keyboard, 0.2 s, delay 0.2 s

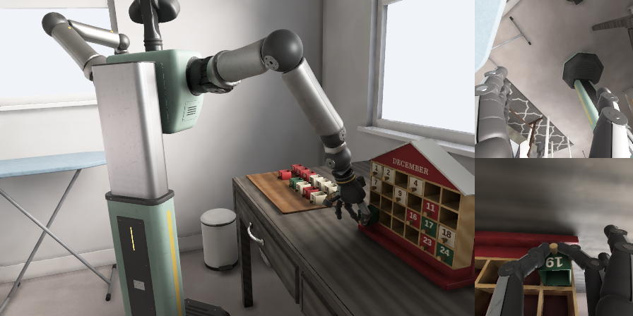R 366 461 956, 36 93 10, -37 5 93, 7, tips 0 -13 145, 23 79 145, 0 11 146, -23 77 145. L -558 106 1668, 0 100 0, 91 0 -41, 126, tips 0 76 145, 23 -74 147, 0 -74 147, -23 -74 147. Base. Camera 1303, -1 24 97, 100 5 0

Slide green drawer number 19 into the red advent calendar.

R> d3 r2 w4 k1 e2 j2 x7
